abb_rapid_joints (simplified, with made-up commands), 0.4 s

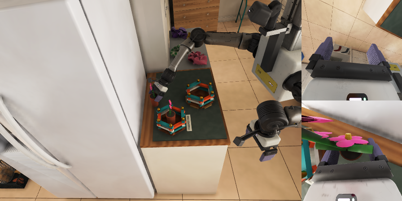R joints 101 24 -125 72 -103 27 -134, 755 -154 92, 67 23 -70, 32 -95 0, 78. L joints -12 121 23 97 122 -94 18, 429 475 347, 0 0 -100, 0 -100 0, 94. Torso joints 528. Base. Camera 778 807 1036, 1 -70 -71, -98 15 -15
T_ROB_R: MoveAbsJ [101.3,24.2,-124.7,71.7,-103.5,26.6,-133.5], v10, fine, tool0;
T_ROB_R: g_MoveTo 78.3;
T_ROB_L: MoveAbsJ [-12.4,121.5,23.1,96.6,121.5,-94.0,17.5], v10, fine, tool0;
T_ROB_L: g_MoveTo 94.0;
Set_torso [528.3];
Set_base [0.0,0.0,0.0];

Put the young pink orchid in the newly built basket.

T_ROB_R: g_MoveTo 70.3;
